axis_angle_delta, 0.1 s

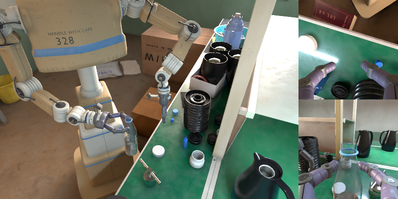R 398 96 210, 55 84 -5, 84 -55 0, 34, tips 0 -25 146, 0 25 146. L 316 313 93, 21 -4 -98, -84 50 -20, 46, tips 0 32 146, 0 -31 146. Camera 1020 -46 861, -72 28 -63, 38 93 -2

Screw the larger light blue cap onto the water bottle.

right position: 0.0 0.0 0.0; gripper: 1.9; thumb: 0.0 2.1 -0.8; index: 0.0 -3.1 -1.3
left position: -2.7 3.9 -0.9; rotation: 0.29 0.23 -0.93 16.0; thumb: 0.0 0.0 0.0; index: 0.0 0.0 0.0
